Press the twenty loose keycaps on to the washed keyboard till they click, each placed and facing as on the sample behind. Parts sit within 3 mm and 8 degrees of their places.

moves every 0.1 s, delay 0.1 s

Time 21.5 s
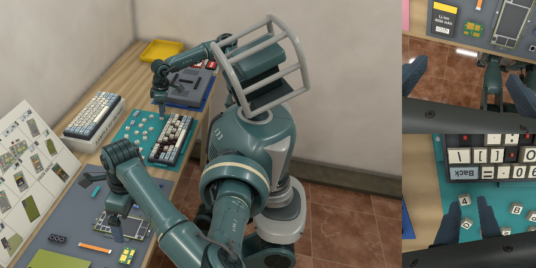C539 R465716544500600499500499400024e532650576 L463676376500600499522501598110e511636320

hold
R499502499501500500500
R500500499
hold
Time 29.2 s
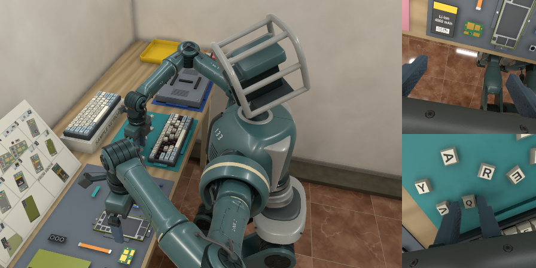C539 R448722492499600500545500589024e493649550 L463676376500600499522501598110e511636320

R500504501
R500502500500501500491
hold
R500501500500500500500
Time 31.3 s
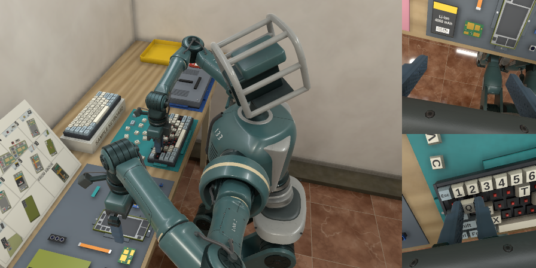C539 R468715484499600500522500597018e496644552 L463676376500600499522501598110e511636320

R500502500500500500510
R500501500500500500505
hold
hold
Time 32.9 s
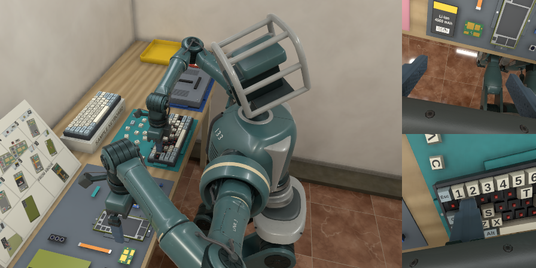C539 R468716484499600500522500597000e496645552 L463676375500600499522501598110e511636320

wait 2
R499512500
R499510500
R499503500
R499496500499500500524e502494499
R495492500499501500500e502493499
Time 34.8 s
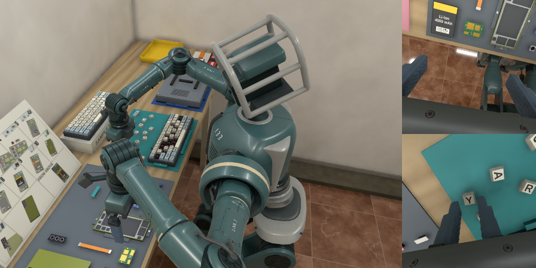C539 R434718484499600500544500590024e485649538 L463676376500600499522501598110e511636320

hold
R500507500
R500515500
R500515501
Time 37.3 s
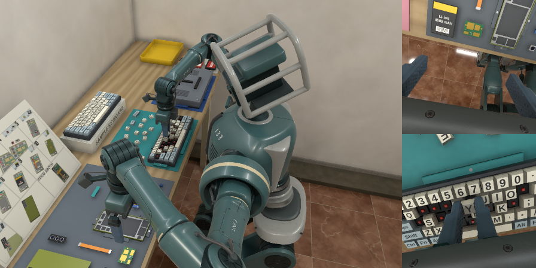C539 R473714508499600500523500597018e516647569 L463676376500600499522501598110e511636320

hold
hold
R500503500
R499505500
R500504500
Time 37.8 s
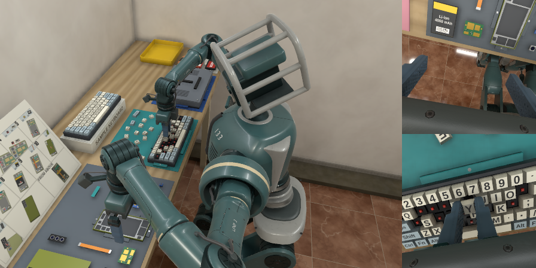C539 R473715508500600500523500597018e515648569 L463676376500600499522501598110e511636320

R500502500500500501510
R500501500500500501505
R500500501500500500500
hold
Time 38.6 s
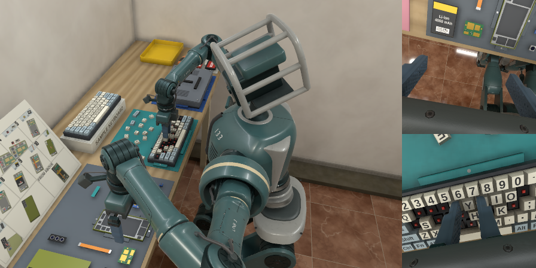C539 R473715508499600500523500597014e516648569 L463676376500600499522501598110e511636320

hold
hold
hold
R501503500
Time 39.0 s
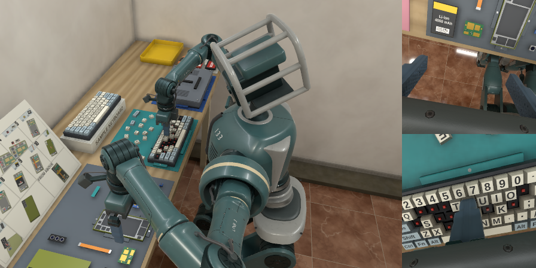C539 R473715508499600500523500597000e516647569 L463676376500600499522501598110e511636320

R501507500
R500510500
R500512500
R500512500
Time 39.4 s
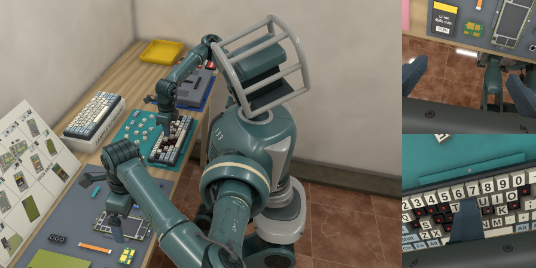C539 R473716508499600500523500597000e516648569 L463676375500600499522501598110e511636320

hold
hold
R500503500
R499496501500500499524
R497492503500501500500
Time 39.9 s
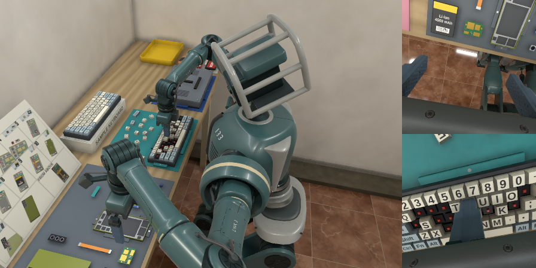C539 R473716508499600500523500597000e515648569 L463676376500600499522501598110e511636320

R492491507500502501500e504494501
R480495517500506500500e504496502
R469499527500510500500
R464505532500512500500
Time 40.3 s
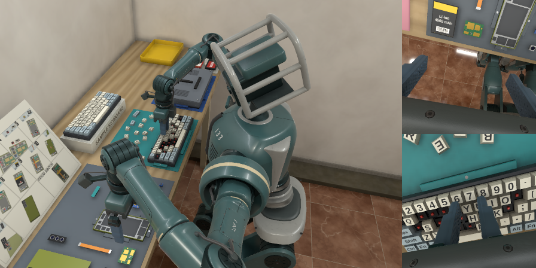C539 R468713513499600500528500596024e517647569 L463676375500600499522501598110e511636320

R466510531500511500500
R475513522500508500500
R486511512
R495507504500502501500
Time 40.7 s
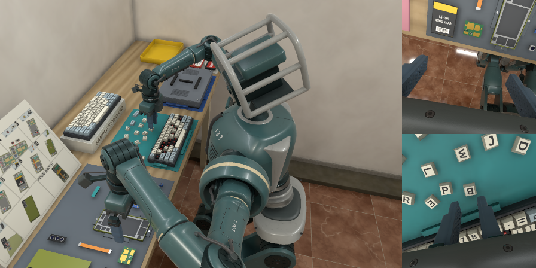C539 R456717524500600500541500591024e515650569 L463676376500600499522501598110e511636320

hold
R500500500
hold
R500501500
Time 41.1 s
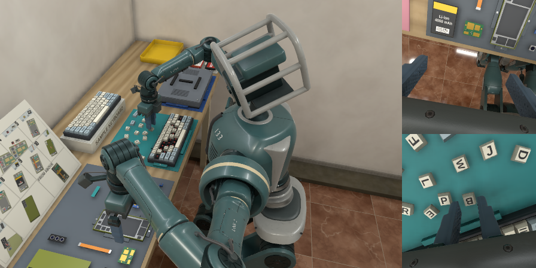C539 R455718525499600500542501591024e515651569 L463676376500600499522501598110e511636320

R500508500
R500515500
R500514500
R500509500500499500500
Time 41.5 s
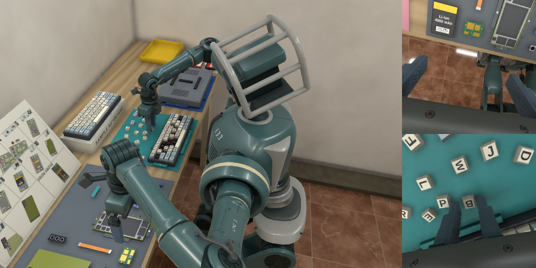C539 R455722525499600500542501591024e515652569 L463676376500600499522501598110e511636320

R500504500
R500502500500500500491
hold
R500501499500500500500
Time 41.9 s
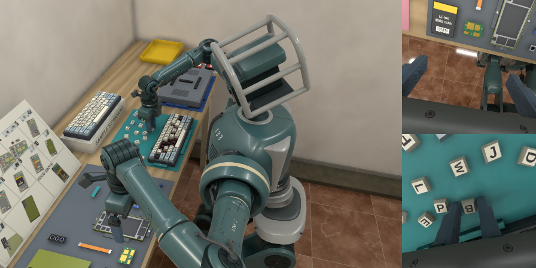C539 R455723525499600500542501591018e514653569 L463676376500600499522501598110e511636320

hold
R500500499
R500493499500501500496
R501485499500505500500e502490499
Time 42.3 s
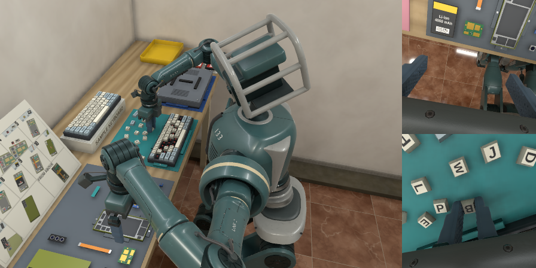C539 R455723525499600500542500591018e514653569 L463676376500600499522501598110e511636320

R505479497500516500500
R509478493500528500500
R513482490500540500500
R516489489500548500500
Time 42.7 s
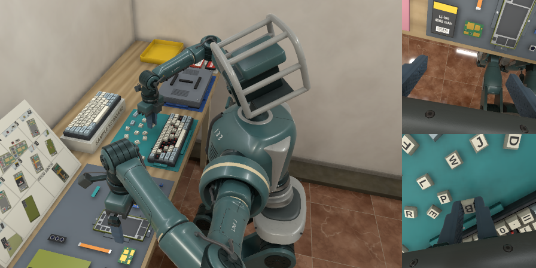C539 R458715523499600500566501575018e516648569 L463676376500600499522501598110e511636321

R518495489500552500500e505493501
R518499488500553500500e504492500
R517500488499553500500e503493499
R517500488499553500500e503493499
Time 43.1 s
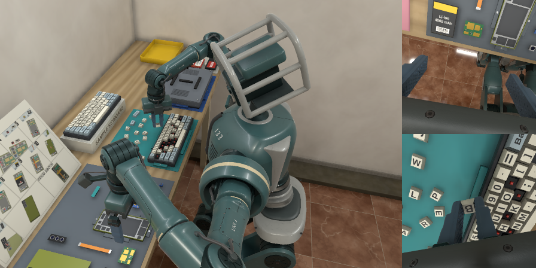C539 R465713518499600500599501511018e518645569 L463676376500600499522501598110e511636320

R517500488500553500500
R517500488500553499500
R517500488500553500500
R517500488500553500500e501493498
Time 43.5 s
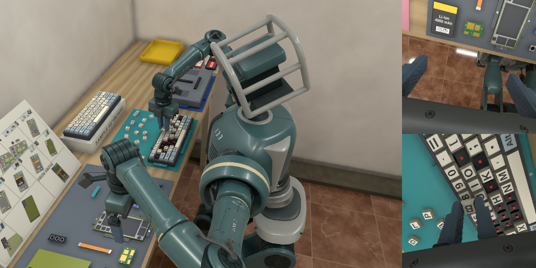C539 R472713512500600500579500439018e519643569 L463676375500600499522501598110e511636320

R517500488500553500500e501491498
R517500488500553500500e500492497
R516501489500549500500e499493497
R514501490500543500500e499494497
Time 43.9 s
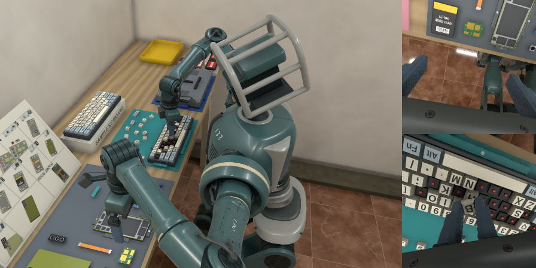C539 R479713507499600500516500401018e519640568 L463676376500600499522501598110e511636320

R510503493500531500500e499496499
R506504496500518500500e499499500
R502503499e499500500
R500501500500502500500
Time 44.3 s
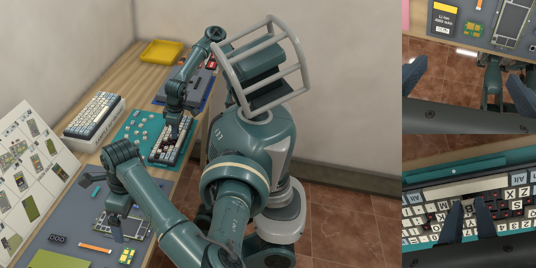C539 R482714504499600500478500402018e518639567 L463676376500600499522501598110e511636320

hold
R500500500
hold
R500503500
R500505500
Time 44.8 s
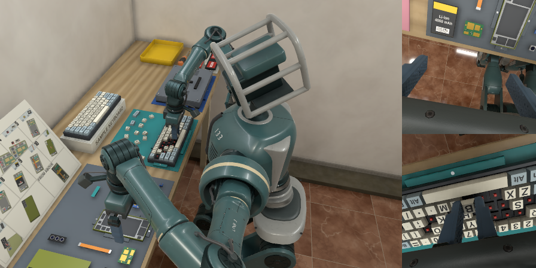C539 R482714504499600500477500403018e518639567 L463676376500600499522501598110e511636320

R500504500
R500502499500500500510
R500501499500500500505
R500500500
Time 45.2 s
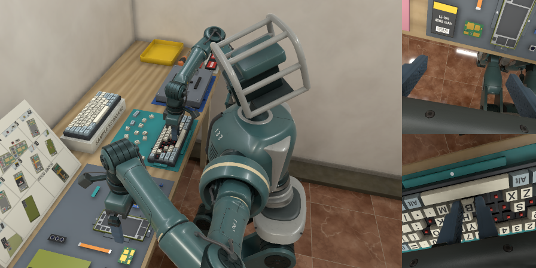C539 R482716504499600500478500403027e518639567 L463676376500600499522501598110e511636320

R500498501
R500496501499500500472
hold
R500499500500500500500
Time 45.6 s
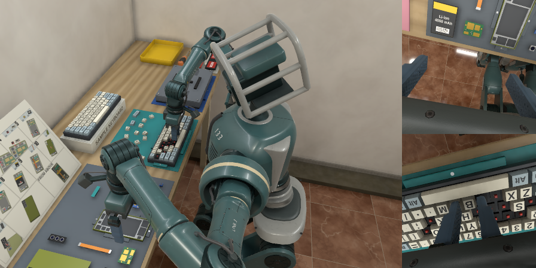C539 R482715504499600499478499403014e519639568 L463676376500600499522501598110e511636320

hold
hold
hold
hold
R500503500
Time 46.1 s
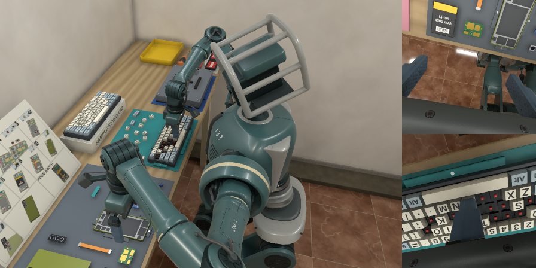C539 R482715504499600500478499403000e518639567 L463676376500600499522501598110e511636320

R500507500
R500510500
R500512500
R500513500
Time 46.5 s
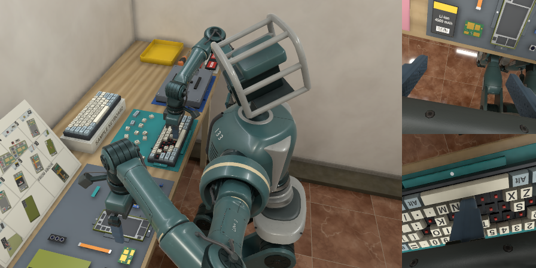C539 R482716505499600500478500403000e518640567 L463676375500600499522501598110e511636320

hold
hold
R500503500
R499495500500500499524
R495492501
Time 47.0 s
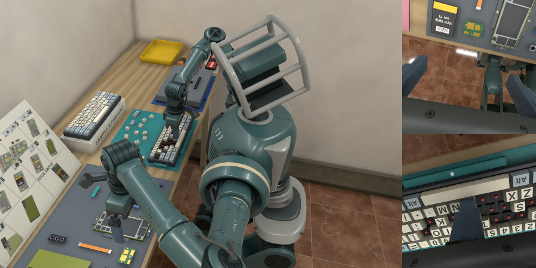C539 R482715505499600500478500403000e518640567 L463676376500600499522501598110e511636320

R488492503500501500500
R471496508499503500500e495497496
R454498513499505500500
R441499517500506500500
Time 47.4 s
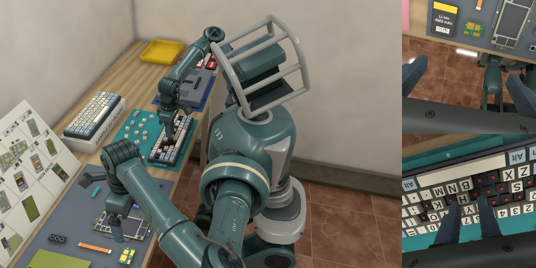C539 R471713508500600499474499403024e516639566 L463676376500600499522501598110e511636321

R437501518501506500500
R438505517500506501500
R445510516500505501500e475508483
R462512511500503501500
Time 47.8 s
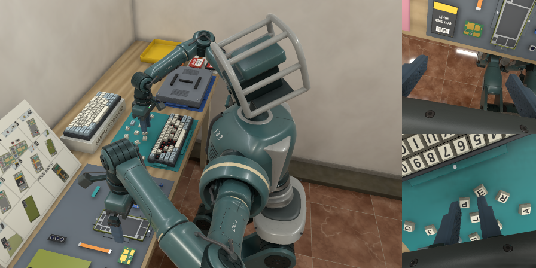C539 R446715516500600499466499406024e505642560 L463676376500600499522501598110e511636321

R478511506
R491507502500501501500
hold
R500501500
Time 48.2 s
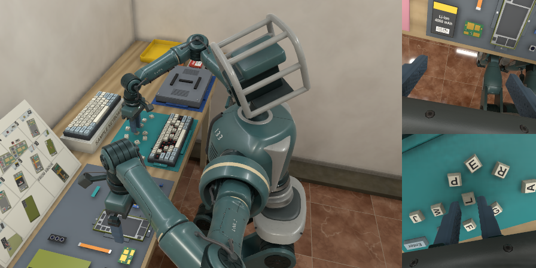C539 R441718518499600499464499407024e502644558 L463676376500600499522501598110e511636320

hold
R500502500
R501508500
R501514500
R500514500
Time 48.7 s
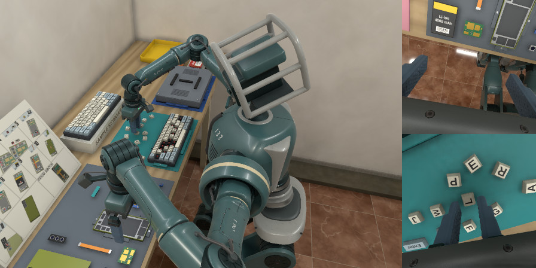C539 R441720518499600500464499407024e501645558 L463676376500600499522501598110e511636320

R500509500
R500504500
R500501500500500500491
hold
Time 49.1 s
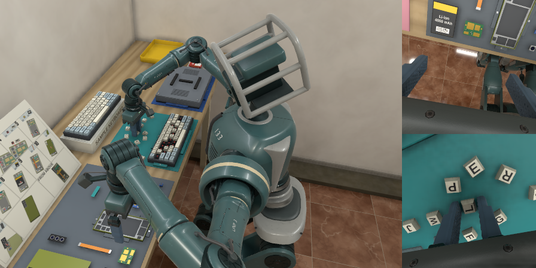C539 R441723518499600500464499407024e501646558 L463676376500600499522501598110e511636320

hold
hold
R500500499
R501493499500499500496
R503485500500495500500
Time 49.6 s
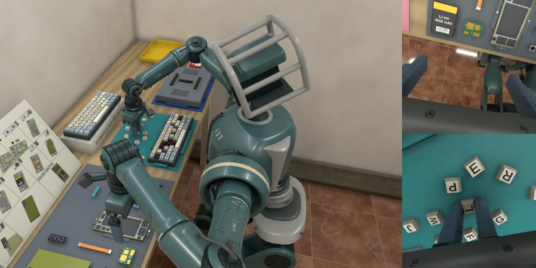C539 R441722518499600500465499406018e501646558 L463676376500600499522501598110e511636320

R512479502500485500500
R522478504500474500500
R532482505500462500500
R538489505500454499500e527496519
